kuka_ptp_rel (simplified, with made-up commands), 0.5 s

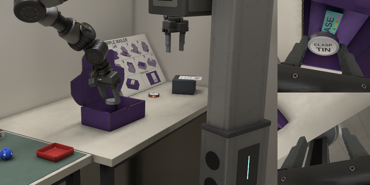R joints 93 23 -113 129 -71 -11 13, 380 -170 270, 0 0 -100, 0 -100 0, 64. L joints 63 43 -117 116 -29 -31 69, 353 179 108, 11 -36 -93, 96 29 0, 55. Torso joints 943. Base. Camera -969 1044 540, 77 -58 -25, -60 -80 0

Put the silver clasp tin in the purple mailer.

R: PTP_REL {A1 -0.03, A2 0.10, A3 -0.03, A4 0.08, A5 0.02, A6 -0.09, A7 -0.03}
L: PTP_REL {A1 -7.34, A2 -3.93, A3 0.72, A4 -13.56, A5 6.60, A6 5.00, A7 -8.05}
L: GRIP(51.8)
